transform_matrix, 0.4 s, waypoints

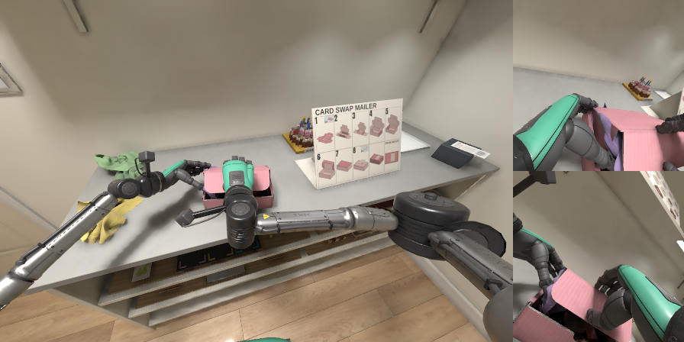R 519 19 144, 64 2 -77, 76 2 64, 40, tips 16 20 124, 21 75 125, 4 75 125, -12 75 122, -28 77 109. L 583 109 98, 7 -86 -50, -100 -8 -1, 96, tips 15 12 123, 21 -106 124, 4 -106 125, -13 -107 122, -28 -104 102. Base. Head -6 33. Camera 148 -9 493, 75 -9 -66, -10 -99 1
right matrix: -0.029 0.765 0.644 0.519 1.000 0.024 0.017 0.019 -0.002 0.644 -0.765 0.144; gripper: 0.040; thumb: 0.016 0.020 0.124; index: 0.021 0.075 0.125; middle: 0.004 0.075 0.125; ring: -0.012 0.075 0.122; little: -0.028 0.077 0.109
left matrix: 0.034 -0.997 0.070 0.583 -0.503 -0.077 -0.861 0.109 0.864 -0.006 -0.504 0.098; gripper: 0.096; thumb: 0.015 0.012 0.123; index: 0.021 -0.106 0.124; middle: 0.004 -0.106 0.125; ring: -0.013 -0.107 0.122; little: -0.028 -0.104 0.102
base: 0.000 0.000 0.000
head: -0.102 0.579

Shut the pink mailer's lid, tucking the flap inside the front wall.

right matrix: -0.030 0.710 0.703 0.514 1.000 0.019 0.023 0.018 0.003 0.704 -0.711 0.134; thumb: 0.015 0.020 0.124; index: 0.021 0.075 0.126; middle: 0.004 0.074 0.125; ring: -0.012 0.075 0.121
left matrix: 0.021 -0.999 0.037 0.581 -0.506 -0.043 -0.862 0.106 0.862 0.000 -0.506 0.089; index: 0.020 -0.105 0.124
head: -0.099 0.579
